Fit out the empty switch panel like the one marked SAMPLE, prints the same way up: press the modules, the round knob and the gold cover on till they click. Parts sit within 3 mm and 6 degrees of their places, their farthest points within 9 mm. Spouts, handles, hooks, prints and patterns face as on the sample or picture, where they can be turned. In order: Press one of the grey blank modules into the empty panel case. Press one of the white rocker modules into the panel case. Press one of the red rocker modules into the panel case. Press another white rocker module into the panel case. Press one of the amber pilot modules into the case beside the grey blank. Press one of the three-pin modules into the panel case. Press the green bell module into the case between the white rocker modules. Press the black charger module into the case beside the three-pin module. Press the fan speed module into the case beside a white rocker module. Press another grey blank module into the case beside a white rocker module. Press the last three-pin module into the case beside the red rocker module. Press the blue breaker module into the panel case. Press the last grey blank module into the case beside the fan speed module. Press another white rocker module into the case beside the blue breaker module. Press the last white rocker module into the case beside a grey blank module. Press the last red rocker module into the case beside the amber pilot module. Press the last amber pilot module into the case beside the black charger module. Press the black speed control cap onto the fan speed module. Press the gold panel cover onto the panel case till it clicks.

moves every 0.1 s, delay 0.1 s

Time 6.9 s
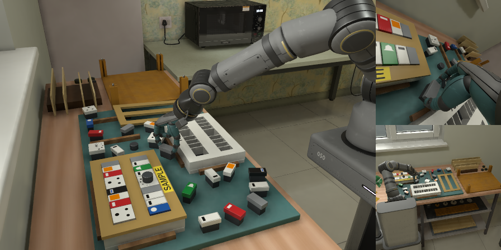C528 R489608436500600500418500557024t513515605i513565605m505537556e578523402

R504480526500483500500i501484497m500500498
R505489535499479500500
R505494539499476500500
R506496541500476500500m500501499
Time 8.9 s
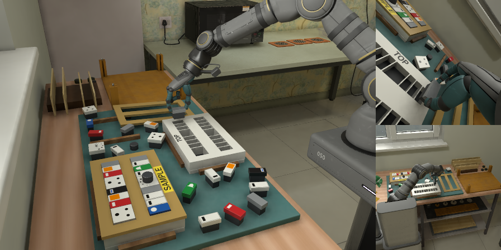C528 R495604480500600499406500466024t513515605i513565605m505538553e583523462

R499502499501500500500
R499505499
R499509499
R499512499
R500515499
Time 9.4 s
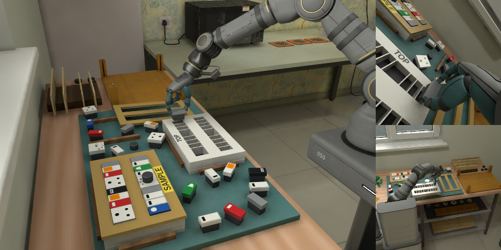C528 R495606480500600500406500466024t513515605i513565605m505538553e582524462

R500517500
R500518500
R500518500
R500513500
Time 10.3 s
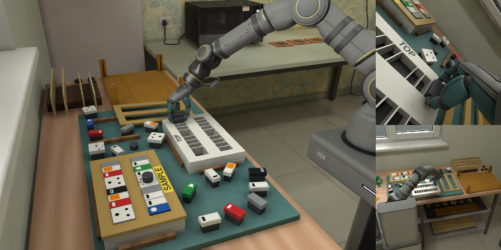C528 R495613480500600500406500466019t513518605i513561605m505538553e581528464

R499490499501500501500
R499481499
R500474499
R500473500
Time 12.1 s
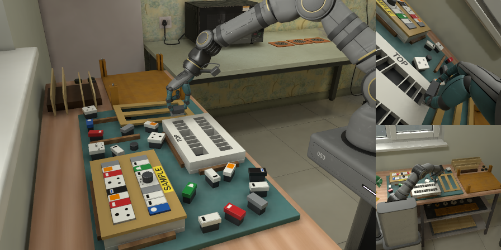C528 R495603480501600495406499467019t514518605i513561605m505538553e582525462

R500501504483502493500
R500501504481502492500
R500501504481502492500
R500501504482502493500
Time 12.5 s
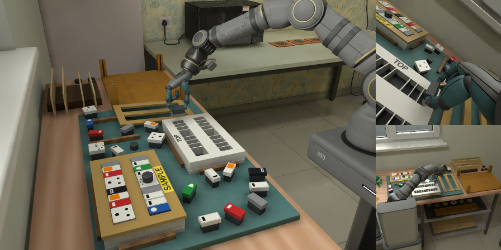C528 R495603481509597476405501469019t514518605i513561605m505538553e579532466

R500501503485502494500
R500501502489501496500
R500500501492501497500
R500500500
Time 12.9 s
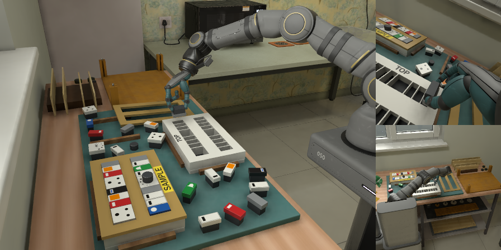C528 R496603481514591462405502470019t514518605i513561605m505538553e577540469

hold
hold
hold
R500500500499500500500
R499500500497500500500
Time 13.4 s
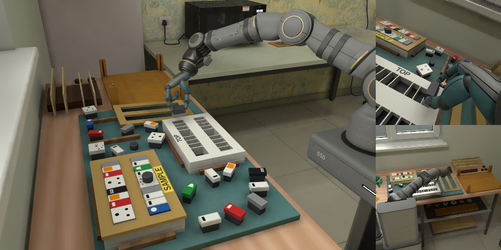C528 R496603481515591460405502470019t514518605i513561605m505538553e576541469

R499501501494500499500
R499502501491500499500
R499502501489499499500
R500502501489499499500
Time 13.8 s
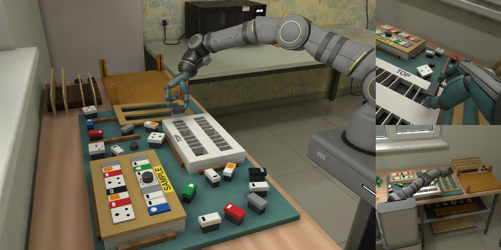C528 R495604482515587453405501470019t514518605i513561605m505538553e575547471

R500501501491500499500
R501501500493500499500
hold
hold
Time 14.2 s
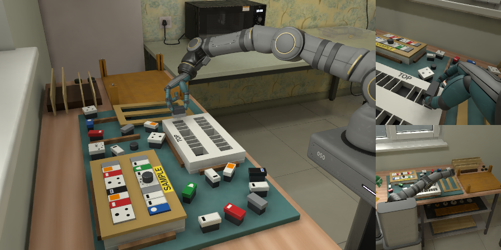C528 R496604482517582445405499470019t514518605i513561605m505538553e574553472

hold
hold
R499501500498498500500
R498502500496497500500
R500504499496496500500e487559491
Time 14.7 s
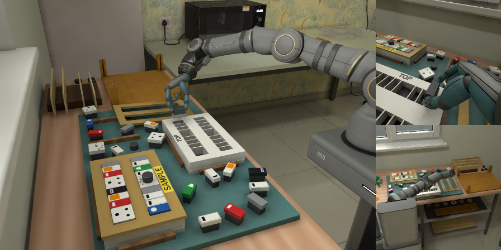C528 R495604482517581444405499469019t514518605i513561605m505538553e573558472

R501506499
R502507498
R501507498e500505500
R500507499e501497501
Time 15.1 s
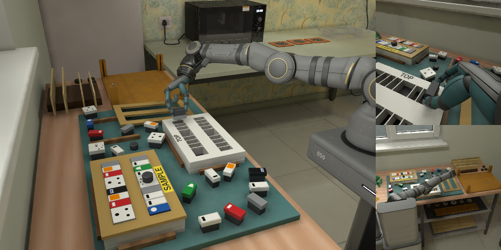C528 R496606481519580443406498466019t514518605i513561605m505538553e571570470

R500507500e501493502
R500508500
R501507500
R500507499
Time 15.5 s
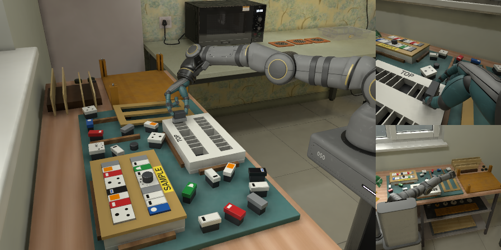C528 R496609481519580442406498466019t514518605i513561605m505538553e571568470

R500507500
R501508500
R501510499
R499500500
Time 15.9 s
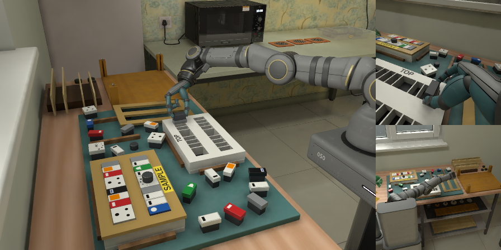C528 R496610481518580442406497466019t515518604i514561605m505538553e571569470

hold
R499499499
hold
hold
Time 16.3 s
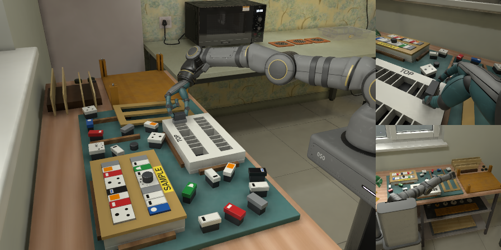C528 R496609481519580442406497466019t515518604i514561605m505538553e571568470

hold
R500498499
R500496499e500501501
hold
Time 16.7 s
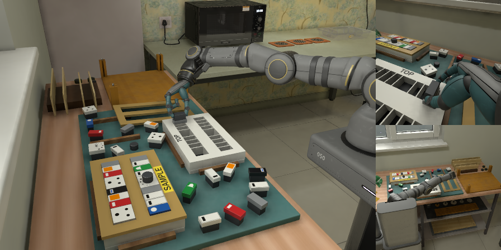C528 R496609481519580443406498466019t514518604i514562605m505538553e571568470

hold
hold
hold
hold
R500498499502500501500
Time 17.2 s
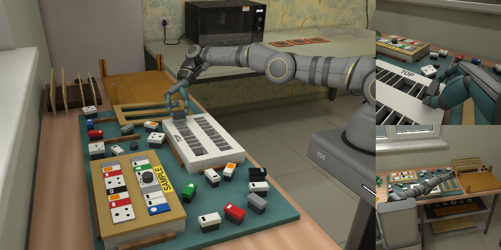C528 R496609481519580442406498466019t514518604i514562605m505538553e571568470

R502496496504500501500
R507493491509500503500e511420501
R513491485513501504500e517409494
R518491480517501505500
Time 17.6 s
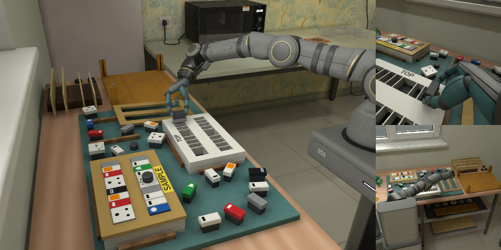C528 R497607480517584448406497466019t514518604i514562605m505538553e573549470

R521492477520501506500
R522495474521500506500
R523498473522500506500
R523499472522500506500
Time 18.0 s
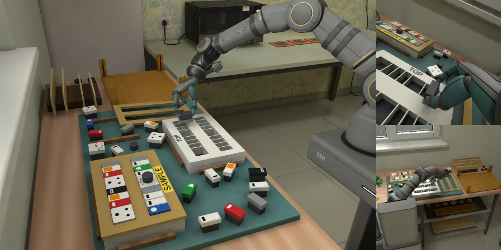C528 R503605473509594468406498466019t514518604i514562605m505538553e581527463

R522501473522500506500
R519502474521500506500
R516504476518500505500
R512504481514500504500
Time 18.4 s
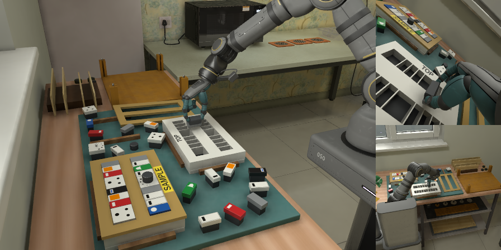C528 R510606465501600493406499466019t514518604i514562605m505538553e590514454

R508503486510500502500
hold
R501501496503499500500
hold
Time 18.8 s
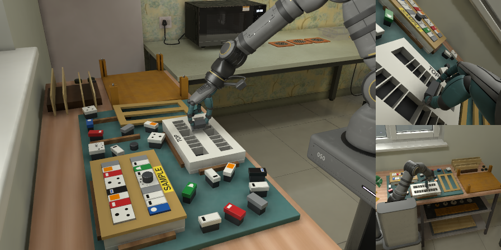C528 R511607463500600500406500466019t514518604i514562605m505538553e592512451

hold
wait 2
R500501500
R500503500
R500504500
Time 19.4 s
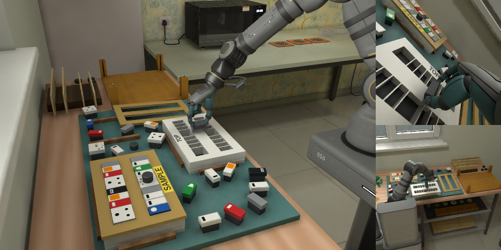C528 R511607462500600500406500466019t514518604i514562605m505538553e592512451

R499504500
R499503499
hold
R500501499
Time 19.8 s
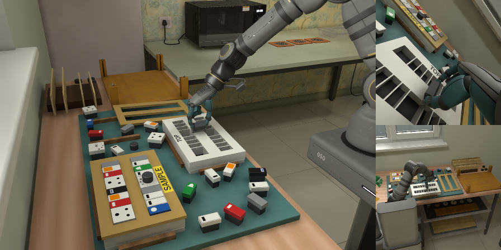C528 R511608462500600500406500466019t514518604i514561605m505538553e591512452

Rt500514497
R500501499
R500502498
R500502497
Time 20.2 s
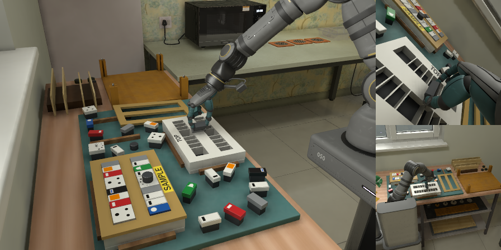C528 R512608462500600500406500466019t514518604i514561605m505538553e592512452

R501502496
R501503495
R501503495
R501504495
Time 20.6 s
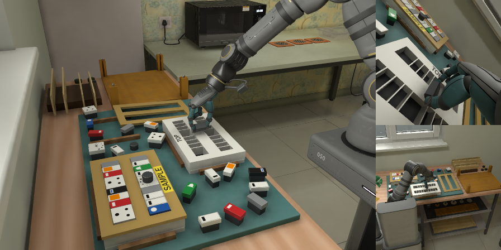C528 R512609461500600500406500466019t514518604i513561605m505538553e592512452

R501504495
R501504495
R501505495
R500505495
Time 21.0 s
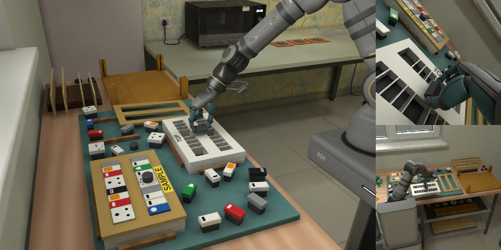C528 R513610460500600500406500466019t513518604i513561605m505538553e592512452

R500506496
R500506496
R501506497499501500500
R501506497
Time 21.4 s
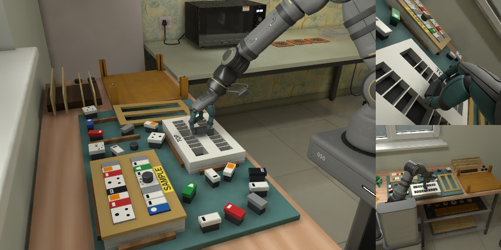C528 R513611458500600500406500466019t513518604i513561605m505538553e592512452

R501505497
hold
hold
hold
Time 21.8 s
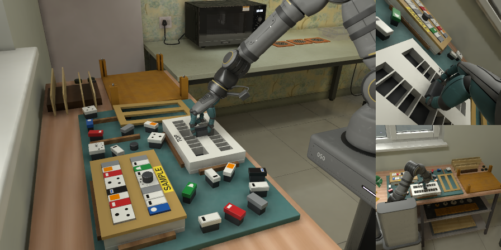C528 R513612458500600500406500466019t513518604i513561605m505538553e592512453

Rt502511498i501489498
Rt500504499i500496499
Rt500499500i500501500
Rt500499500i500501500
Rt500498500i500502500
Rt500498500i500502500
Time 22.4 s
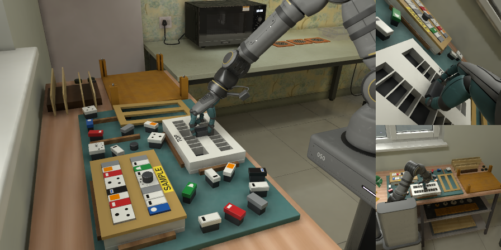C528 R513612458500600500406500466022t513516605i513563605m505538553e592512453

Rt500493500i500506500m500500501
Rt500491500i500508500m500499505
Rm500500505
Rm500500505
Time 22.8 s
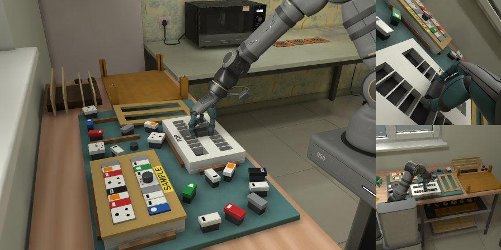C528 R513612458500600500406500466032t512509605i513570605m505537556e592512453

Rm500500505
hold
Rm500499503
R499500501497499499500
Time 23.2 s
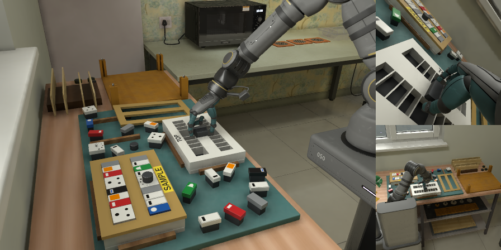C528 R513612458500600500406500466035t512507604i513572605m505537561e592512453

R499501502493499497500m500500501
R498501505486499495500
R497501507481499493500
R497501508477499491500
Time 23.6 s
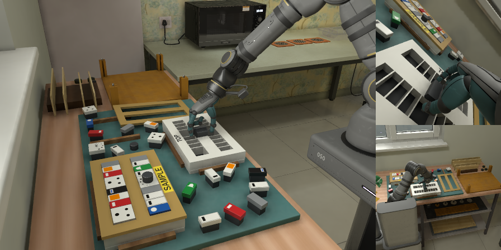C528 R513613458503600491406500466036t512506604i513572605m505537562e589515455

R497501509475499491500
R497502509475499490500
R497502509475499491500
R497503508475499491500
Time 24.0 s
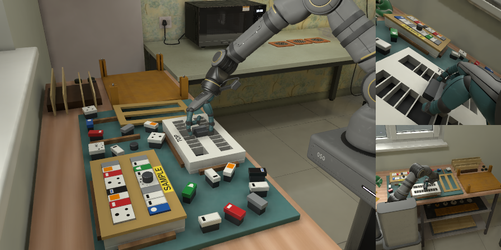C528 R512613460513593465406500465036t512506604i513572605m505537562e584524462

R497503508475499491500
R497503508475499491500
R497503507476499491500
R498502506480499492500
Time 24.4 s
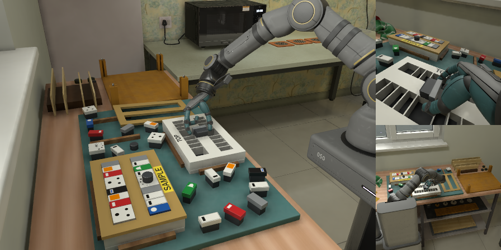C528 R511613462523578441407500463036t512506604i513572605m505537562e579536469

R498502504484499494500
hold
R499500501495500498500
hold
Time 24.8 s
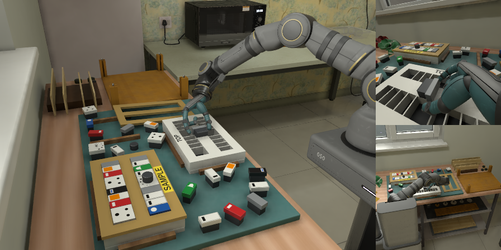C528 R511613463529565430407500462036t512506604i513572605m505537562e577544472

hold
R500500499
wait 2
Rt500505500i499495500
hold
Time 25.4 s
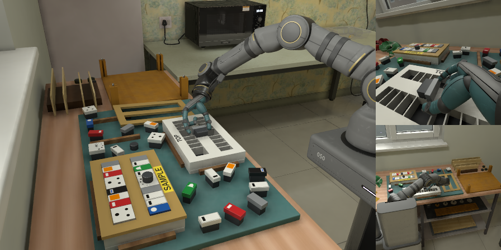C528 R511613463529564429407500463036t512506604i513572605m505537562e577544472

Ri499495500
Rt500504500i500495500
R500500500t500504500i500495500
Rt500504500i500495500
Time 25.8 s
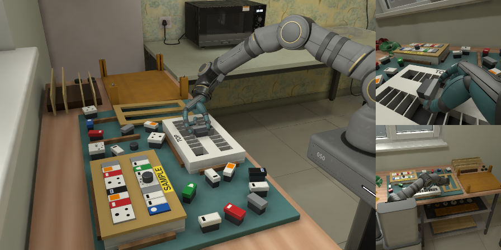C528 R511613463529564429407500463027t513511604i512566605m505537562e577544472

Rt500502500i500497500
Rt500507499i501492499m500500498
Rt501513498i502487498m500500497
Rt501515498i502485497
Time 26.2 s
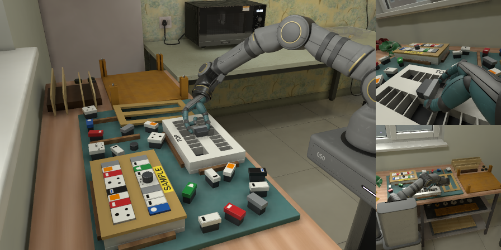C528 R511613463529564429407500463025t513513604i512564605m505537561e577544472

R500498499501500500500t501516498i502484497m500500497
R500495499502500501500
R500491499506500502500t501516497m500500497
R500488499511500504500
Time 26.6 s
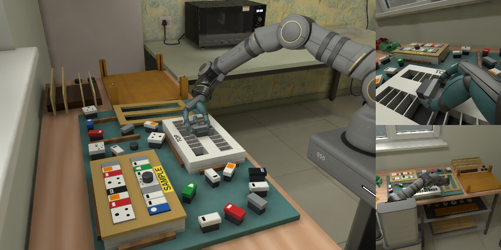C528 R511613463529565430407500463024t513513605i513564605m505537558e577543471

R500484499517500506500
R500483499521500508500m500500498
R498482500522500509500
R496484502523501509500
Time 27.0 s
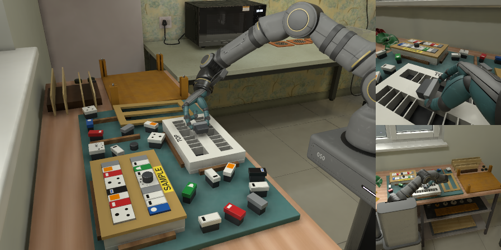C528 R511608463523578442407500463024t513514605i513564605m505537556e581531466

R494486505523501509500m500500498
R492489507523501509500
R491492508524500509500
R490495508524500509500m500501499
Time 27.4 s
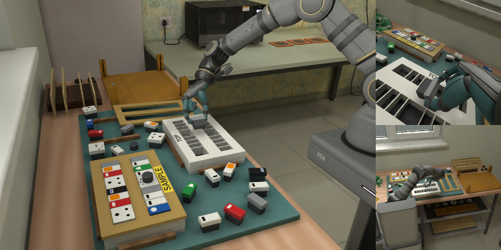C528 R509605466514592464407500464024t513514605i513564605m505537554e584522461

R490497509524500509500
R490498509524501509500
R489499509524501509500
R489499509524501508500
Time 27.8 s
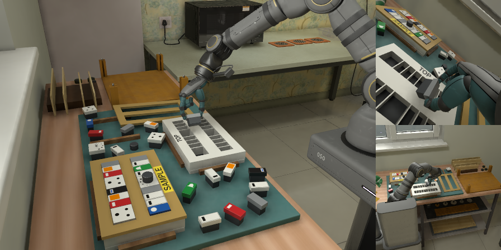C528 R505604469504599489407500464025t513514605i513564605m505538553e587517456

R489499509524501508500
R490499509524500508500
R490500509524500509500
R490500509524500509500
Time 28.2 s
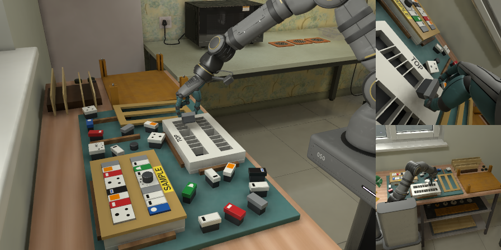C528 R502604473495599516406500465025t513514605i513564605m505538553e588514452

R490501509524501509500
R490501509524501509500
R490503509523501508500t502515497
R490504509521501507500
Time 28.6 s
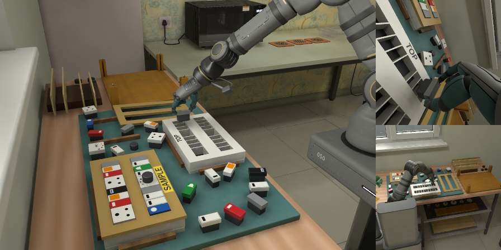C528 R498604477485590541406500465025t513514605i513564605m505538553e589514452

R492505507516500505500
R495504505
R497503502504500502500
hold
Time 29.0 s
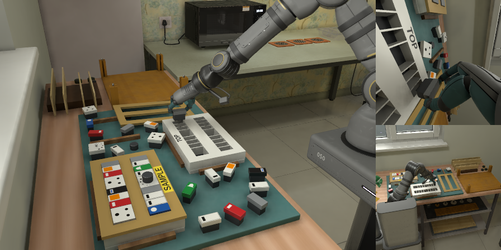C528 R496605480480581555406501466025t513514604i513564605m505538553e587515453

hold
R500500500
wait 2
R500501500501500499500
R500502500502499498500
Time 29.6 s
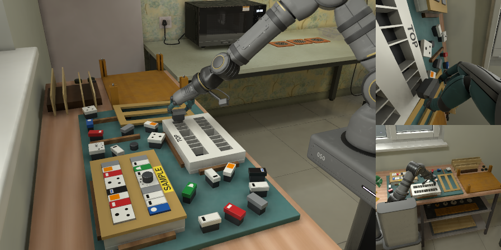C528 R495606480480581556406500466025t513514604i513564605m505538553e587515454

R499503500503499497500
R499504500
R499504500
R500505500
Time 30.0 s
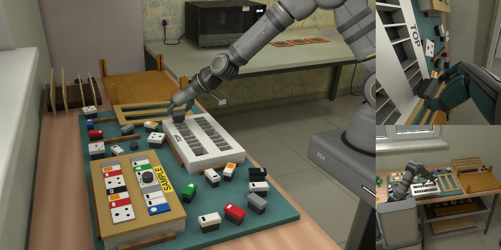C528 R495607480481580558406503465025t513514604i513564605m505538553e586516452

R500506500
R500507500
R500508500
R499507500
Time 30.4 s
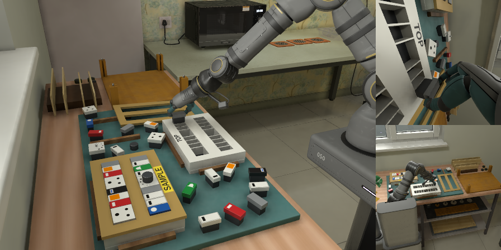C528 R496609480482579558406503465025t513514604i513564605m505538553e585517453

R499508500
R499508500e499505508
R500508500
R499500500500500500500
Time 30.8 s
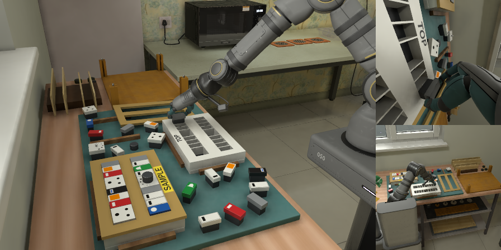C528 R495610480481579558406503465025t512514604i513564605m505538553e585518455

R500499499
hold
hold
hold
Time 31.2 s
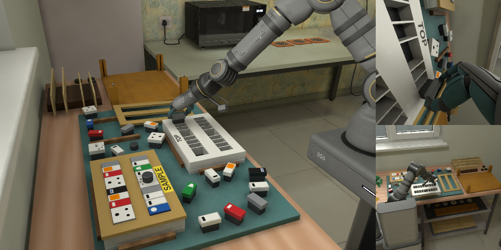C528 R495610480481579558406503465025t512514604i513564605m505538553e585518455

hold
Rt503515498i501485497
R500500500t501507499i500493499
Rt499500500i501500500
Rt500499500i501501500
